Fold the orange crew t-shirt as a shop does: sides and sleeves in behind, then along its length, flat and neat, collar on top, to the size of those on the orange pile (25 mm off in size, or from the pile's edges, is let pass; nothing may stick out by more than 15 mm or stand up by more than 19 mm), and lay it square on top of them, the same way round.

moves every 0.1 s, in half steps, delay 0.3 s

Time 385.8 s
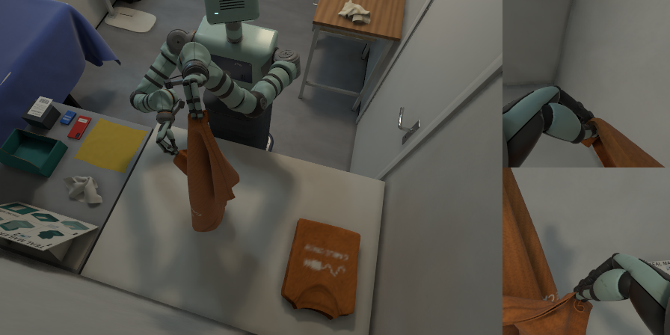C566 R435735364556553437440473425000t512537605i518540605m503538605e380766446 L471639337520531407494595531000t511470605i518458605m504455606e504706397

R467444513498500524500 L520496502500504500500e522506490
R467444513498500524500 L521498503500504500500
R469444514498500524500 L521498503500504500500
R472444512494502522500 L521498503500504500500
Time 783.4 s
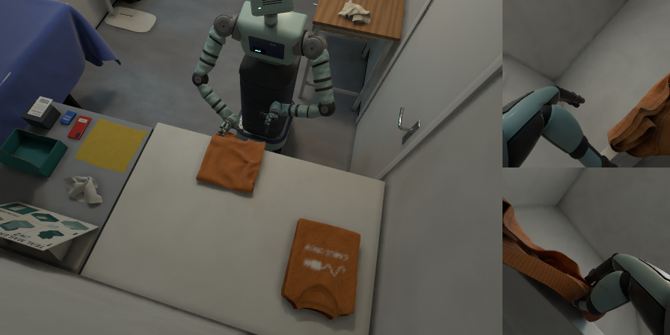C566 R465830440469492405503400508003t513526605i519542605m501542606e432819524 L522831450469515406505599514080t513517600i517407603m504404602e601816474

L496502491
L498502492497500501500
L498502492e500506504
L495502493e499508506
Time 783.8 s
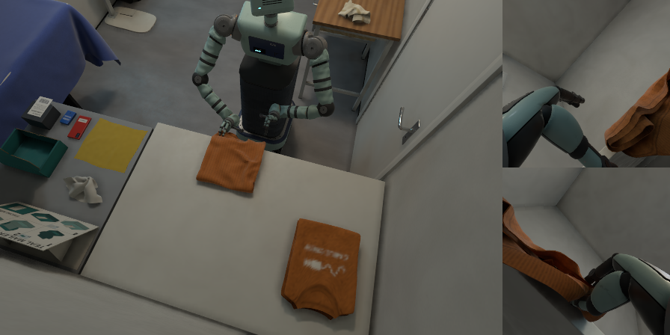C566 R465830440469492405503400508003t513526605i519542605m501542606e432819524 L521832448469514406504599513080t513517600i517407602m504404602e600816474

L495500493499500502500e498506503
L496500491497500501500
L496502491
L496502491
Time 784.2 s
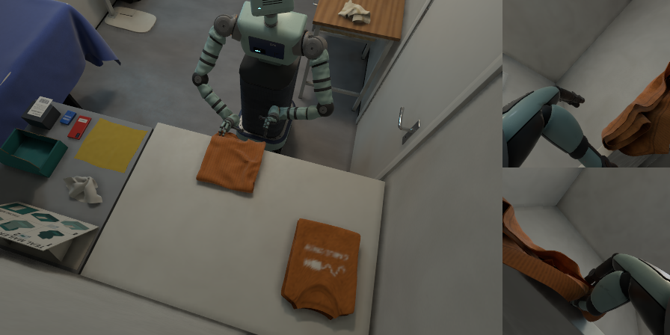C566 R465830440469492405503400508003t513526605i519542605m501542606e432819524 L520833446469512406504599512080t513517600i517406602m504404602e600817475

L498500492497500501500
L497500494i500499499
L495502493i500499499
L496502491497500501500i500499498
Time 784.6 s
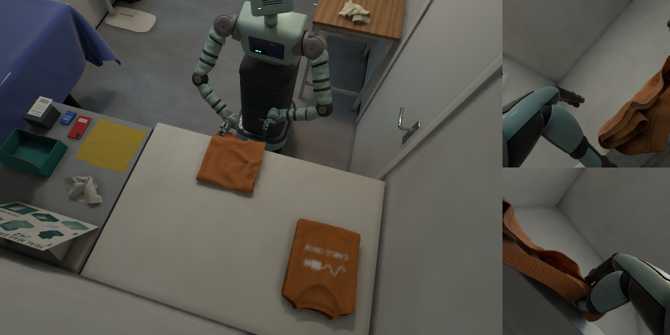C566 R465830440469492405503400508003t513526605i519542605m501542606e432819524 L520833444469511405503599510080t513517600i517406602m504404602e599817475

L496500491
L495500493
L497502494499500502500i501497498
L498502492497500501500i501497498
